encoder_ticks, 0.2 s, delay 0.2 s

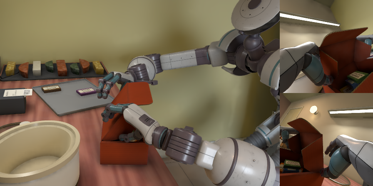R joints 102 40 -69 113 6 -29 75, 825 72 129, 55 59 -59, 54 30 79, 57, tips 21 20 153, 30 97 155, 6 98 155. L joints 74 57 -25 95 127 -35 -48, 843 288 132, 44 -68 -59, -48 37 -79, 59, tips 21 -18 153, 30 -96 155, 6 -98 155. Torso joints 280. Base. Camera 1052 1158 613, -28 -88 -37, -96 28 5
3206,2508,1266,3330,2113,1718,2901,57,21,20,153,30,97,155,6,98,155,2895,2691,1762,3133,3493,1644,1505,59,21,-18,153,30,-96,155,6,-98,155,280,0,0,2048

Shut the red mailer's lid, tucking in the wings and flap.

3209,2517,1265,3317,2119,1738,2900,62,20,15,154,30,97,155,6,97,154,2916,2680,1738,3129,3473,1658,1514,59,22,-19,153,30,-96,155,6,-98,155,279,0,0,2048
